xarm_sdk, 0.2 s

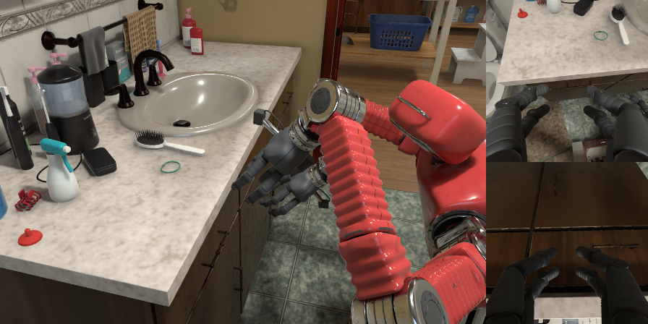R 585 42 730, 76 0 -65, 0 100 0, 27, tips 18 -22 146, 18 21 146, -18 22 147, -18 -22 147. L 580 270 945, 62 -9 -78, -14 -99 0, 56, tips 18 36 146, 18 -36 147, -18 -36 146, -18 36 147. Camera 413 917 1392, 23 -82 -52, -96 -27 -1
right.set_servo_cartesian([584.7, 41.6, 730.2, -179.8, 49.2, -179.8])
right.set_gripper_position(185)
right.move_thumb(17.9, -22.0, 146.2)
right.move_index(18.4, 21.4, 146.4)
right.move_middle(-18.4, 21.7, 146.8)
right.move_ring(-18.4, -21.5, 147.0)
left.set_servo_cartesian([579.7, 269.9, 945.4, 179.7, -39.0, -7.7])
left.set_gripper_position(375)
left.move_thumb(18.4, 35.9, 146.4)
left.move_index(18.4, -35.7, 146.8)
left.move_middle(-18.4, -36.0, 146.5)
left.move_ring(-18.4, 36.0, 146.5)

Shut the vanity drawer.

finish()
